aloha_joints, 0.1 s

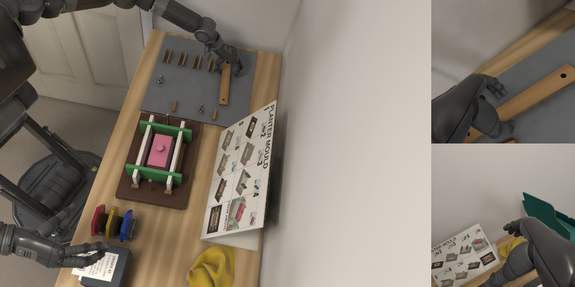R joints 47 56 -28 114 -117 52 -97, 534 -195 384, 30 82 -48, 94 -33 3, 96, tips 15 -12 123, 21 106 124, 4 106 125, -13 107 122, -28 104 102. L joints 54 66 -74 52 82 -31 13, 501 638 41, 0 -1 -100, -92 -39 0, 50, tips 15 -14 124, 24 -79 125, 6 -80 125, -10 -41 66, -21 -39 60. Torso joints 376. Base. Camera 807 -282 1151, -15 47 -87, 88 46 10
[0.943, 1.155, -1.297, 0.910, 1.431, -0.539, 0.219, 0.52, 0.015, -0.014, 0.124, 0.024, -0.079, 0.125, 0.006, -0.080, 0.125, -0.010, -0.041, 0.066, -0.021, -0.039, 0.060, 0.814, 0.981, -0.497, 1.985, -2.051, 0.905, -1.688, 1.00, 0.015, -0.012, 0.123, 0.021, 0.106, 0.124, 0.004, 0.106, 0.125, -0.013, 0.107, 0.122, -0.028, 0.104, 0.102, 0.376, 0.000, 0.000, 0.000]

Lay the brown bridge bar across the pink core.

[0.926, 1.137, -1.296, 0.887, 1.434, -0.517, 0.212, 0.52, 0.015, -0.014, 0.124, 0.024, -0.079, 0.125, 0.006, -0.080, 0.125, -0.010, -0.041, 0.065, -0.021, -0.039, 0.060, 0.814, 0.981, -0.497, 1.985, -2.050, 0.905, -1.688, 1.00, 0.015, -0.012, 0.123, 0.021, 0.106, 0.124, 0.004, 0.106, 0.125, -0.013, 0.107, 0.122, -0.028, 0.104, 0.102, 0.376, 0.000, 0.000, 0.000]
